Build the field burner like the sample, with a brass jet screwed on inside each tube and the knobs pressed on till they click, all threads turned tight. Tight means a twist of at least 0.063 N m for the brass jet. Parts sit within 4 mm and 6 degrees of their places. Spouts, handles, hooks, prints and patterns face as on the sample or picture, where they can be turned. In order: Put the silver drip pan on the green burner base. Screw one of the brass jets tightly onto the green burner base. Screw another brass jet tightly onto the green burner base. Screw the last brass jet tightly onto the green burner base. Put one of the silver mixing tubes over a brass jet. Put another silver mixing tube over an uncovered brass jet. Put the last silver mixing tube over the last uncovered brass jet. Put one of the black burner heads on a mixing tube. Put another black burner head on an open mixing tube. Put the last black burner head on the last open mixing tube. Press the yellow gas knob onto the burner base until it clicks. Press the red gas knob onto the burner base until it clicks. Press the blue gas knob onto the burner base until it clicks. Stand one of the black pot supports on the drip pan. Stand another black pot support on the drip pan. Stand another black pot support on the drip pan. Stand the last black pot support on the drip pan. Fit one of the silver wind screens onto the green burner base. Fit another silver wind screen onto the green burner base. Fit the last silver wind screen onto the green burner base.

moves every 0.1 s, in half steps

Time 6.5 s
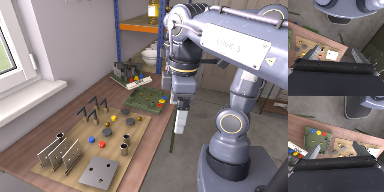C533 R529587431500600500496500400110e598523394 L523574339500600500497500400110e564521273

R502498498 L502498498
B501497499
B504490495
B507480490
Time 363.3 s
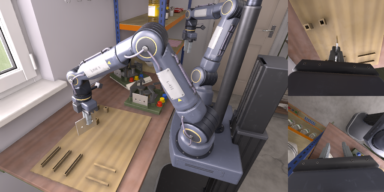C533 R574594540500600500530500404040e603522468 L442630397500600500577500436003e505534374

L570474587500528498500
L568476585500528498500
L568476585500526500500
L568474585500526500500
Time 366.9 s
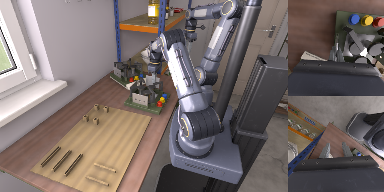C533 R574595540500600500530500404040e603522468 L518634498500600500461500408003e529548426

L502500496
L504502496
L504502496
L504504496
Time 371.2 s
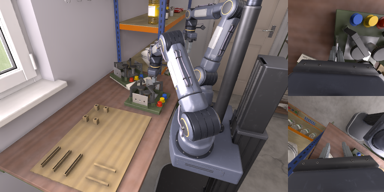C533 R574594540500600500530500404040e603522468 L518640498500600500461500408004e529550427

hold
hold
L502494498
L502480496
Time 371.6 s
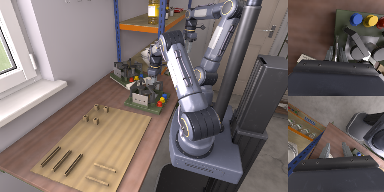C533 R574595540500600500530500404040e603522468 L518640498500600500461500408019e529549427

L502458496
L502426498
L502404496
L501400488
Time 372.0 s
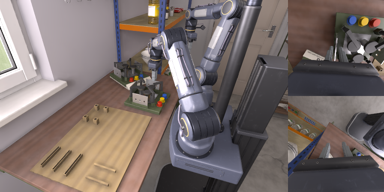C533 R574595540500600500530500404040e603522468 L518626498500600500461500408019e530545423

L501412474500500500540
L500432446500500500540
L498450420500500500540
L498456404500500500540
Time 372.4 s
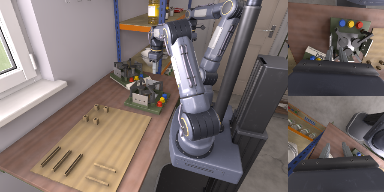C533 R574595540500600500530500404040e603522468 L518611488500600501461500408025e531536412

L499458398498500500540
L500460400498500500540
L500466410500500500540
L499472428500500500540
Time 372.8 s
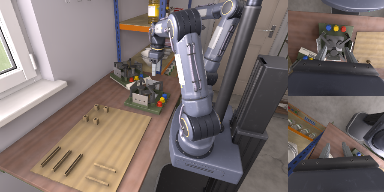C533 R574595540500600500530500404040e603522468 L518603468500600501461500408059e532526392

L500480448498500500540
L501488470498500500540
L499492484500500500529
L500498492
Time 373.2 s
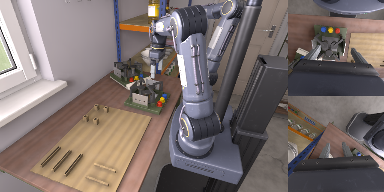C533 R574595540500600500530500404040e603522468 L518600460500600500461500408109e533524385

hold
hold
L502498498
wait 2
L500498496
hold
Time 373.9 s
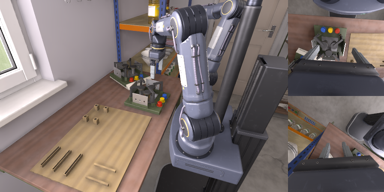C533 R574595540500600500530500404040e603522468 L518600460500600500461500408110e533524385

hold
hold
hold
hold
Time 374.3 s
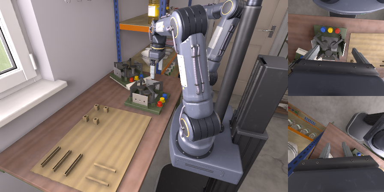C533 R574595540500600500530500404040e603522468 L518600460500600500461500408110e533524385

hold
hold
hold
hold
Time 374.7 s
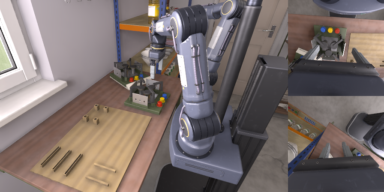C533 R574595540500600500530500404040e603522468 L518600460500600500461500408110e533524385

done
